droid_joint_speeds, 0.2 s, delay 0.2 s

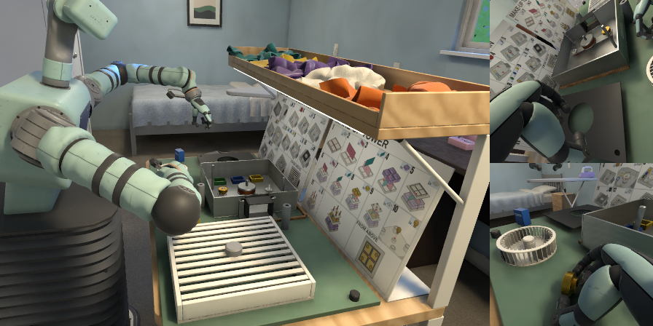R joints 71 52 -81 126 39 -35 107, 374 44 17, -35 61 -71, 87 50 0, 21, tips 13 16 90, 13 63 92, 5 37 61. L joints 57 93 -38 114 122 -63 2, 499 285 145, 1 0 -100, -64 77 0, 19, tips 14 -17 90, 14 -61 92, 5 -36 62. Torso joints 158. Base. Camera 296 -978 521, 27 89 -37, 96 -27 4

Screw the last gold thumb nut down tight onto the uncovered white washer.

[0.18, -0.03, -0.03, 0.12, 0.13, -0.42, 0.11, 0.74, 0.000, 0.000, 0.000, 0.000, 0.000, 0.000, 0.000, 0.000, 0.000, 0.00, 0.00, 0.00, 0.00, 0.00, 0.00, 0.00, 0.76, 0.000, 0.000, 0.000, 0.000, 0.000, 0.000, 0.000, 0.000, 0.000, 0.000, 0.000, 0.000, 0.00]
